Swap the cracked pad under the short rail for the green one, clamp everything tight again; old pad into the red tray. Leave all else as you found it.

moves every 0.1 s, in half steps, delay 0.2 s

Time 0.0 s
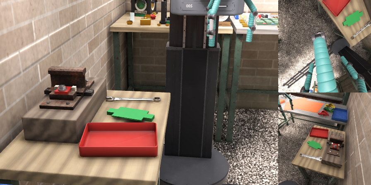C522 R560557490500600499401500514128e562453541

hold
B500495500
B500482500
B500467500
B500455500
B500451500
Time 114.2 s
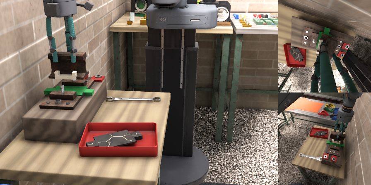C522 R438576517501600501422500562054e480480553

R503492505
hold
hold
hold
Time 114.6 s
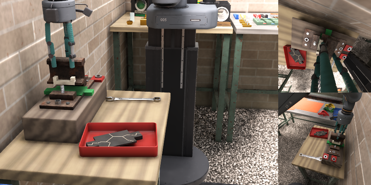C522 R437579517500600500421500562054e479483552

R502488502502500500500
hold
hold
hold
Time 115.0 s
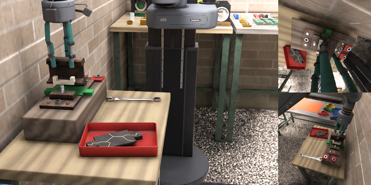C522 R437579517500600501421500562054e479483552

hold
R503486505
R505484505
hold
hold
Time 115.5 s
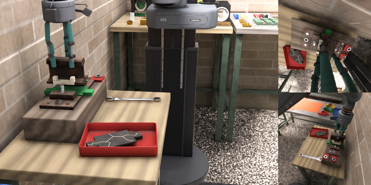C522 R437579517500600501421500562054e479483552

hold
R502500502504500501500
R502510500508500501500
R504512499508498499500
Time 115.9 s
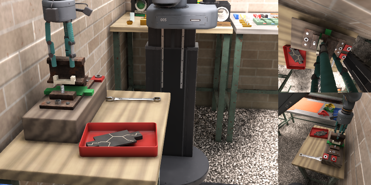C522 R437579517500600501422500562054e479483552

R502504498508498499500
R500498502
R502496502
R504496503
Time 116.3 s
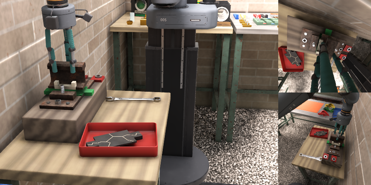C522 R437583516501600507421496561054e478487549

R504494503
R502490500
R500488500
R502488498
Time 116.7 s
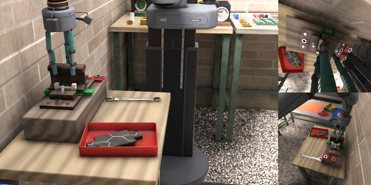C522 R437585516500600507421496561054e477488548

R502488498
R504490503498500500500
R503490508494500501500
R503490510492500501500
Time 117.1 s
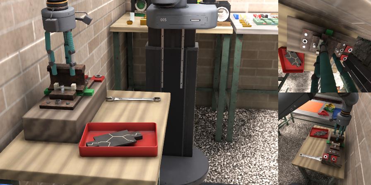C522 R437585516500600506421497561054e477488548

R503490508494500501500
R503494506
R503496505
R501498504
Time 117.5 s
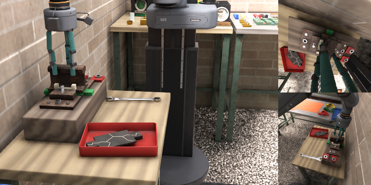C522 R437586517499600500421500561054e478486551

R502498502
R502498502
R504500503
hold
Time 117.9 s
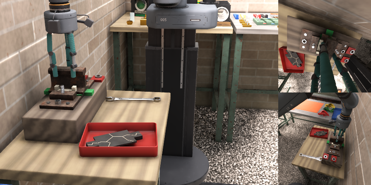C522 R437588517500600500421500561054e478486551

R504500503
hold
hold
R500488500
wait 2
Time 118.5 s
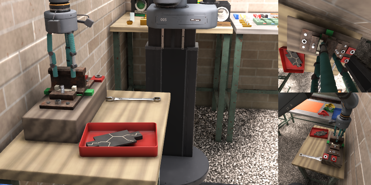C522 R437588517500600500421500561054e478486551

hold
R502488502
hold
hold
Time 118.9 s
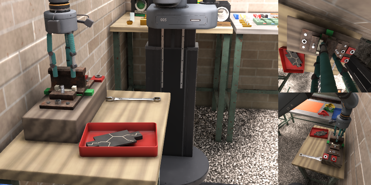C522 R437588517500600500421500561054e478487551

hold
hold
R502498502500500500521
hold
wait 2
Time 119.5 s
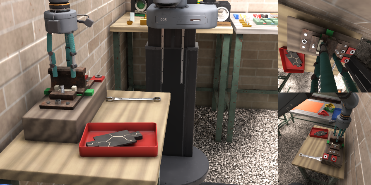C522 R437587517500600500421500561060e478486551

hold
hold
R502490500
R502474500
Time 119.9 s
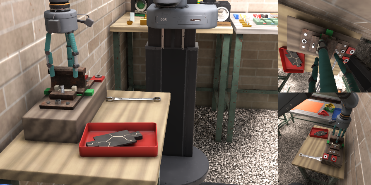C522 R437587517500600500421500561075e478486551

R503462506500508500500
R508456517500520500500
R514466530500534500486
R521484541500550500500
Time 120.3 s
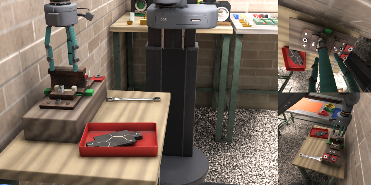C522 R438581518500600500424500565075e479484552

R527498554500568500500
R531506567500584500500
R536512576502594498500
R538522578502602498500
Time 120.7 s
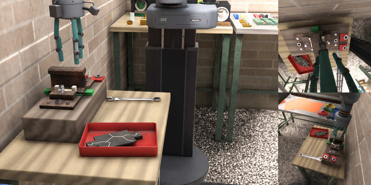C522 R443578528499600499459500591061e485477557

R536532576502604500500
R536542574502604500500
R533542567502600500500
R530540563502592500500
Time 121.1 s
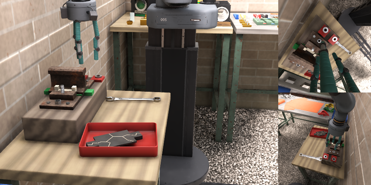C522 R451585547500600500543500590061e492473567

R525534552502576500500
R521530541502560500500
R514526530502546500500
R507526519500530500500
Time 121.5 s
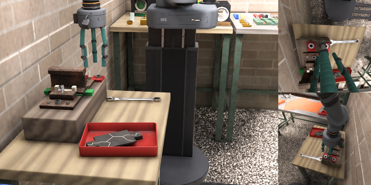C522 R456593558500600500584500555061e493474571

R505520511500516500500
R503510505
hold
hold
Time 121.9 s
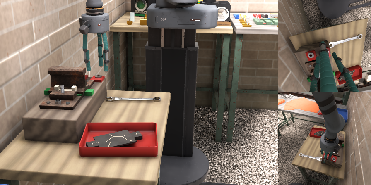C522 R458598562500600500593500537061e492476573

hold
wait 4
R498500500
R496500497
R497502495
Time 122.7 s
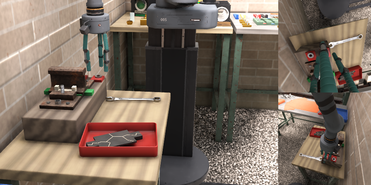C522 R458598562500600500593500537061e492476573

hold
R500500500
hold
hold
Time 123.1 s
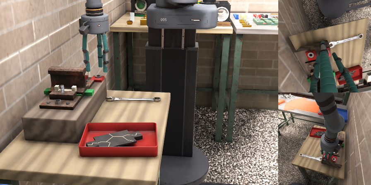C522 R458598561500600500593500538061e491477573

R502512498
R504526499
R502530498e493524495
R500524498
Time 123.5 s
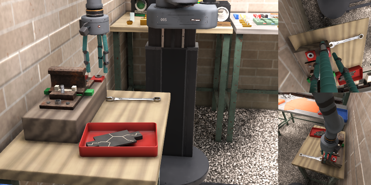C522 R458601561500600500593500537061e490478572

R502518498
R500516500
R500510500
R500504500
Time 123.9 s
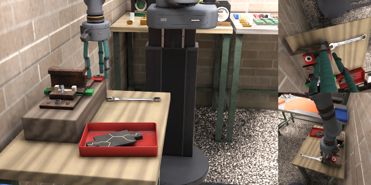C522 R458605561500600500593500537061e489481572

hold
hold
R500500500500502498482
hold
R500500500500500500500
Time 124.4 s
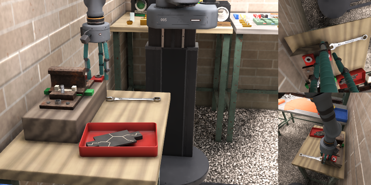C522 R458606561500600500593500537061e489482571

hold
hold
hold
hold
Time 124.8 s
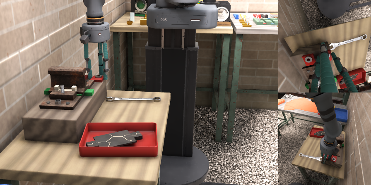C522 R458606561500600500593500537052e489482571

hold
R500486500500498500500
R500472500500492500500
R498460500500478500500
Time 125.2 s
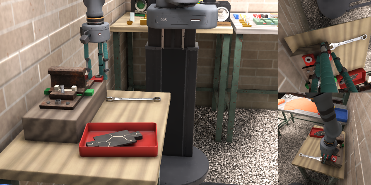C522 R459606561501600500593499537051e489482572

R500454500500460500500
R499448496498444500500
R495442489498430500500
R486440470500414498500
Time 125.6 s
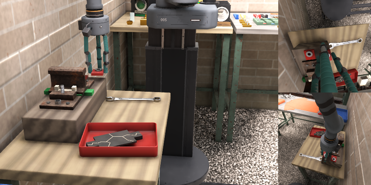C522 R458598561500600500585500553051e492477572

R479446449500402498500
R472456427500398500500
R467464417498398500500
R467468413498396500500
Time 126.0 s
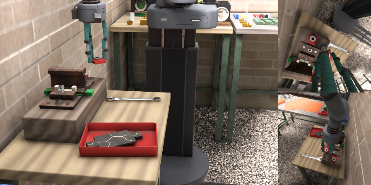C522 R456585554501600501537499593051e495471571

R465468413498396500500
R464472410498394500500
R466478411496396497500
R466486409496394499500
